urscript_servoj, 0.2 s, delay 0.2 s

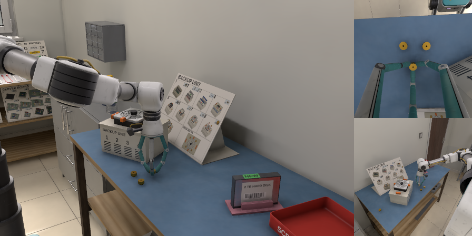R joints 75 68 -97 112 76 -73 -12, 495 -373 845, -1 1 -100, 53 85 0, 16, tips 0 -14 198, 12 8 199, -13 7 199. Torso joints 416. Base. Camera -35 -1371 1463, 50 79 -35, 85 -53 1
servoj([1.3035, 1.1811, -1.6870, 1.9468, 1.3283, -1.2671, -0.2082])
rq_move(232)
set_thumb([0.000, -0.014, 0.198])
set_index([0.012, 0.008, 0.199])
set_middle([-0.013, 0.007, 0.199])
set_torso([0.416])
set_base([0.000, 0.000, 0.0000])

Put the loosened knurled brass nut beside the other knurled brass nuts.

servoj([1.2841, 1.1726, -1.6941, 1.9391, 1.3026, -1.2467, -0.1968])
rq_move(254)
set_thumb([0.001, -0.003, 0.195])
set_index([-0.010, -0.005, 0.189])
set_middle([0.004, 0.001, 0.193])
